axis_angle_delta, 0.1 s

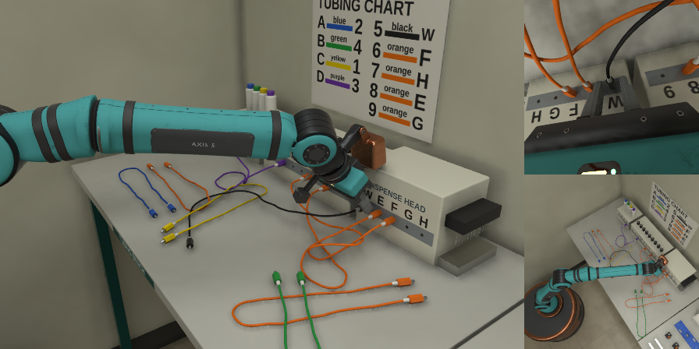R 922 -546 915, 59 -9 -80, 16 99 1, 27. Camera 196 -1045 1384, 61 68 -42, 73 -68 -3

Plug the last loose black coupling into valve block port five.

position: -1.5 0.3 1.5
